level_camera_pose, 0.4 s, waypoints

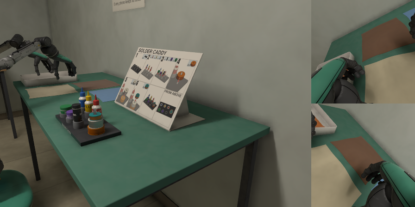R -515 232 1241, -1 100 9, 52 -7 85, 67, tips 15 6 124, 21 88 125, 4 88 125, -13 89 122, -27 87 110. L -672 232 1346, 13 99 -5, -61 5 -79, 67, tips 15 -5 125, 21 -88 125, 4 -88 125, -13 -89 122, -28 -91 109. Base. Camera 334, 0 30 95, 100 0 0
R371558560499600509552493585067t500500500i500500500m500500500r500500500l500500500 L332558587513599495439505421067t500500500i500500500m500500500r500500500l500500500 B500500500

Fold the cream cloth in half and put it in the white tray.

R363567554498600509573495568067l499504499 L331567590509599493422503438068l499500500
